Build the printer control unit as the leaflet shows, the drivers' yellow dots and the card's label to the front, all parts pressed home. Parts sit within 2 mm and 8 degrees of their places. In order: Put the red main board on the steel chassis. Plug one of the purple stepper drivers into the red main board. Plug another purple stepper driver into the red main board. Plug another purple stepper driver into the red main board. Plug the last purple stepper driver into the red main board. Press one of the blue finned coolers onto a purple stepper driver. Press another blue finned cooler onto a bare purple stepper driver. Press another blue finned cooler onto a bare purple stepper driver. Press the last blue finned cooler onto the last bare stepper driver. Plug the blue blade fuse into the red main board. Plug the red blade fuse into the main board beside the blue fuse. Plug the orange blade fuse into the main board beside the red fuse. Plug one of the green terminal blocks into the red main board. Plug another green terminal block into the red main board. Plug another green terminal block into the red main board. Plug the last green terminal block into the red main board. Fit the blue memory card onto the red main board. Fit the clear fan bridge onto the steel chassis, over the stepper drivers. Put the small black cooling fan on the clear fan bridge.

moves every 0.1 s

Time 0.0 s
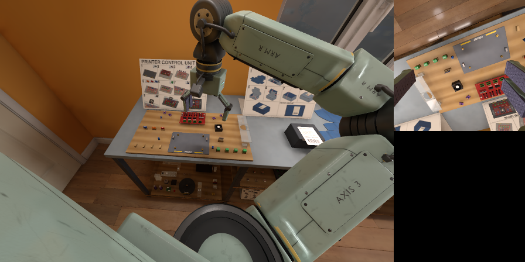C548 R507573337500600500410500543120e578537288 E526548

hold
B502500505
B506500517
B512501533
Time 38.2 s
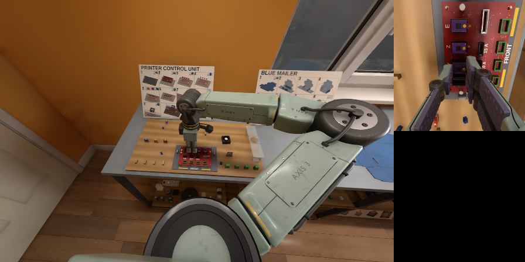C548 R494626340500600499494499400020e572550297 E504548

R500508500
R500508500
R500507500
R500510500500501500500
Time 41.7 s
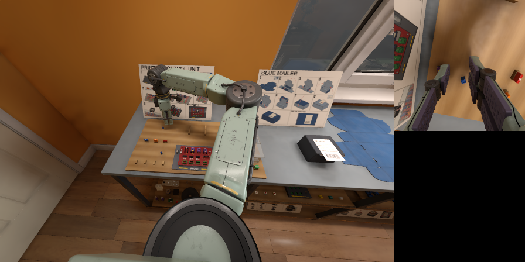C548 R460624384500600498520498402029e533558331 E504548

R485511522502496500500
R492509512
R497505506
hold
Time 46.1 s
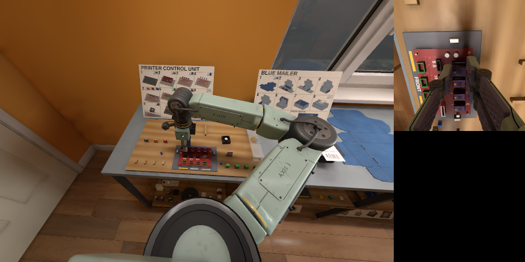C548 R487625340500600500507500600020e570568306 E504548

hold
hold
hold
R500502500
R500503500500499500500
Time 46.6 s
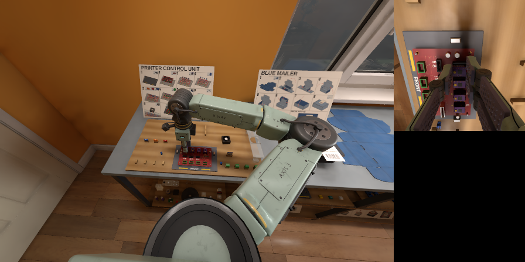C548 R487626340500600500506500600020e571568306 E504548

R500505500
R500506500
R500507500
R500507500
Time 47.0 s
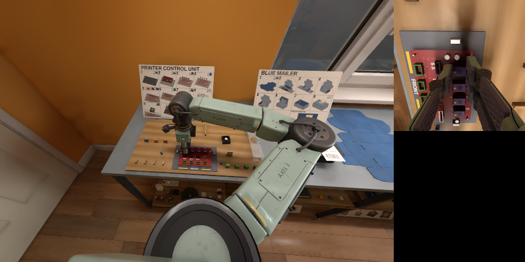C548 R487628340500600500506500600020e571570306 E504548

R500507500
R500509500
R500509500
R500509500
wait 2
R500504500
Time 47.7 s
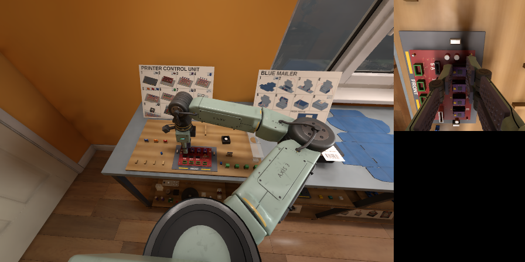C548 R487628340500600501506500600020e571570307 E504548

R500500500
R500499500
R500499500500500500500
hold
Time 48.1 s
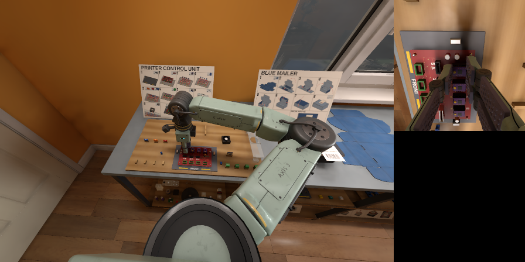C548 R487628340500600500506500600020e571569306 E504548

R500500500
hold
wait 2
R500501500500500500510
R500501500500500500506
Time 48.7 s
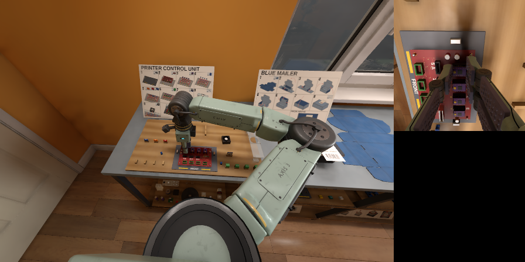C548 R487628340500600500506500600020e571569306 E504548

hold
hold
hold
R500499500
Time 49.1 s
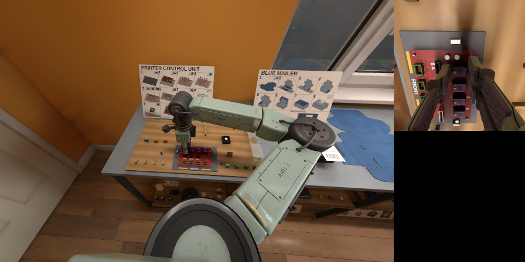C548 R487628340500600500506500600026e571569306 E504548

R500498500
hold
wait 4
R500501500
hold
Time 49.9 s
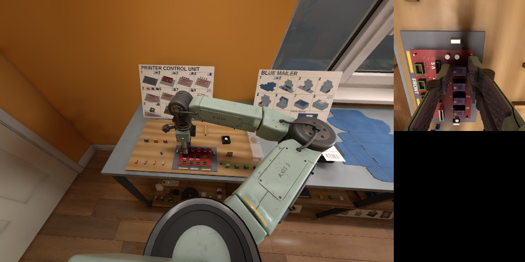C548 R487627340500600500506500600026e571569306 E504548

hold
hold
R500500500500500500474
hold
hold
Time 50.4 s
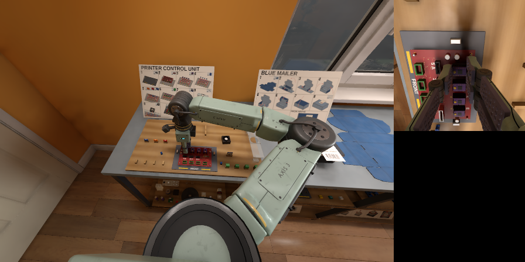C548 R487628340500600500506500600020e571569306 E504548

hold
hold
hold
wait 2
R500502500
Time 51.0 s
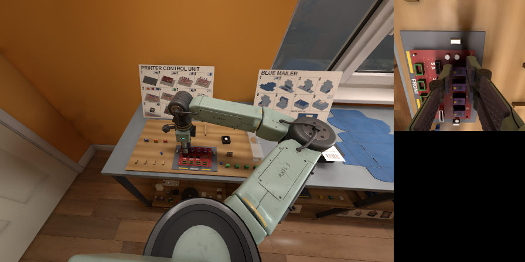C548 R487628340500600500506500600020e571569306 E504548

R500505500
R500508500
R500510500
R500510500
hold
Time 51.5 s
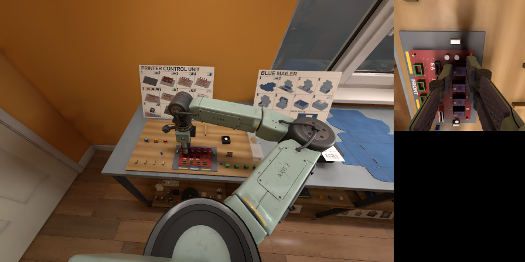C548 R487628341500600501506499600020e571570307 E504548

hold
R500504500
R500500500
R500499500
hold
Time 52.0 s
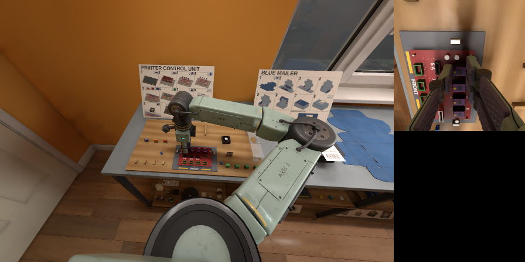C548 R487628340500600500506500600020e571569306 E504548

hold
R500499500
R500498500
hold
hold
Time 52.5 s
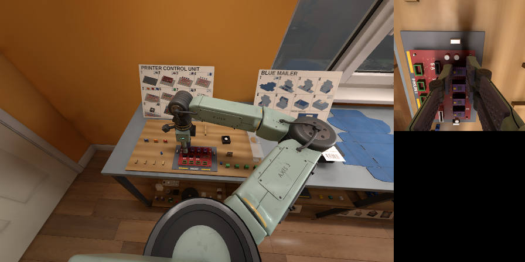C548 R487627340500600500506500600020e571569306 E504548

hold
R500501500
R500502500500500500510
R500502500500500500506
hold
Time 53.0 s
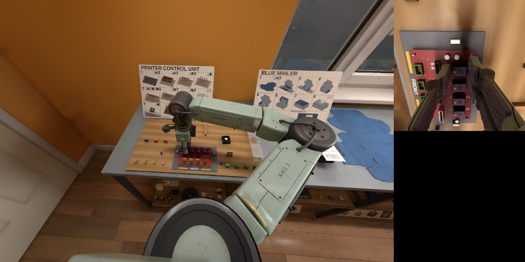C548 R487628340500600500506500600026e571569306 E504548

hold
R500499500
R497492500500499500500
R492485500500496500491
R480487499500490500500
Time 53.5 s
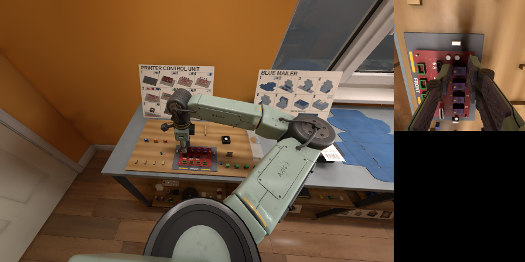C548 R485624340500600500503500600023e569567307 E504548

R469494498500484500500e477500524
R463500498500482500500
R462504498500481500500
R464508498500482500500
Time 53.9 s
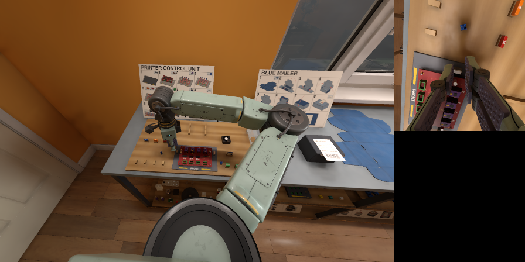C548 R470623339500600500477500597017e558567318 E504548

R466511498500483500500
R476511499500488500500
R485509499500492501500
R494505500
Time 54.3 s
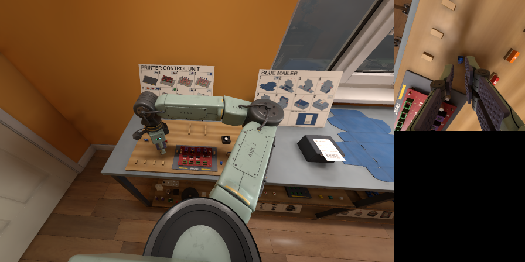C548 R459628338500600500458500591017e548569326 E504548

R499502500
R500500500500500500500
R500500500
R500501500
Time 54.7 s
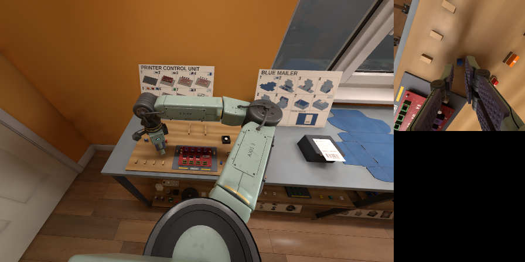C548 R458628339500600500458500591017e548569326 E504548

R500505500
R500509500
R500511500
R500510500500500500483
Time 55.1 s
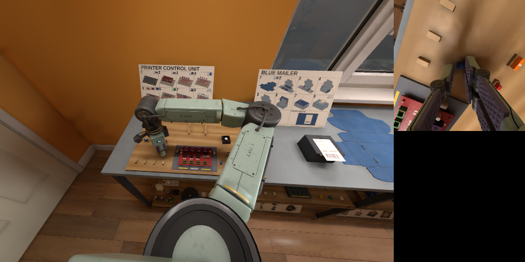C548 R458632339500600500458500591017e548571326 E504548

R500506500
hold
hold
hold
